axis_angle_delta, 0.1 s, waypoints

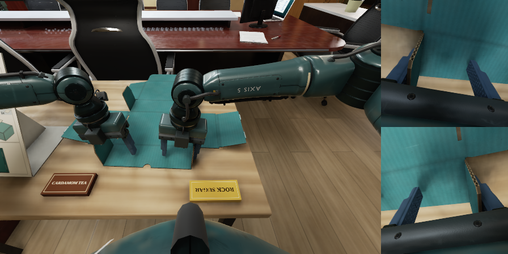R 397 30 20, 0 13 -99, -5 -99 -13, 75. L 405 206 20, -1 -13 -99, -5 -99 13, 76. Base. Head 0 44. Camera 111 0 397, 72 0 -69, 0 -100 0

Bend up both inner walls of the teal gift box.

right position: 0.0 -0.7 -0.1; rotation: 0.84 0.54 -0.06 0.5; gripper: 7.5
left position: -0.2 -0.9 0.0; rotation: -0.98 -0.20 0.00 0.5; gripper: 7.5
base: -0.1 0.0 0.0
head: 0.1 0.0
